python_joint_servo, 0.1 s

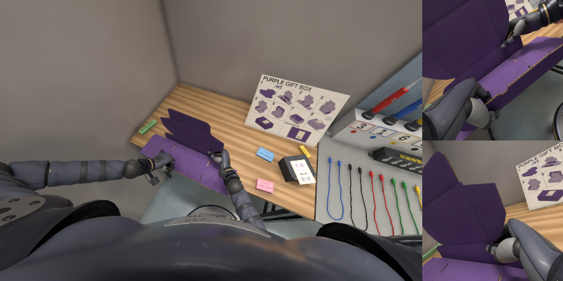R joints -16 -2 -23 90 -24 2 81, 443 38 65, 44 79 -42, 90 -39 21, 0, tips 17 42 124, 21 54 126, 3 52 125, -12 48 121, -26 47 108. L joints 38 68 -97 111 -12 -18 83, 356 230 22, 0 -16 -99, -86 51 -8, 0, tips 15 -32 124, 20 -46 124, 5 -43 121, -12 -47 122, -28 -49 109. Torso joints 827. Base. Head 5 59. Camera 116 6 723, 52 4 -85, 9 -100 0
right.servo_j([-0.287, -0.041, -0.398, 1.573, -0.427, 0.037, 1.405])
right.gripper.move(0.000)
right.move_thumb(0.017, 0.042, 0.124)
right.move_index(0.021, 0.054, 0.126)
right.move_middle(0.003, 0.052, 0.125)
right.move_ring(-0.012, 0.048, 0.121)
right.move_little(-0.026, 0.047, 0.108)
left.servo_j([0.669, 1.182, -1.693, 1.934, -0.214, -0.309, 1.446])
left.gripper.move(0.000)
left.move_thumb(0.015, -0.032, 0.124)
left.move_index(0.020, -0.046, 0.124)
left.move_middle(0.005, -0.043, 0.121)
left.move_ring(-0.012, -0.047, 0.122)
left.move_little(-0.028, -0.049, 0.109)
torso.move(0.827)
base.move(0.000, 0.000, 0.000)
head.move(0.087, 1.027)

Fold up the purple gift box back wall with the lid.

right.servo_j([-0.288, -0.051, -0.399, 1.560, -0.430, 0.027, 1.402])
right.move_thumb(0.013, 0.077, 0.103)
right.move_index(0.018, 0.024, 0.110)
right.move_middle(0.005, 0.042, 0.120)
right.move_ring(-0.010, 0.036, 0.114)
right.move_little(-0.027, 0.047, 0.109)
left.servo_j([0.667, 1.182, -1.687, 1.933, -0.219, -0.306, 1.452])
left.move_thumb(0.014, -0.029, 0.124)
left.move_index(0.020, -0.047, 0.124)
left.move_middle(0.005, -0.046, 0.121)
left.move_ring(-0.012, -0.050, 0.122)
left.move_little(-0.028, -0.052, 0.109)
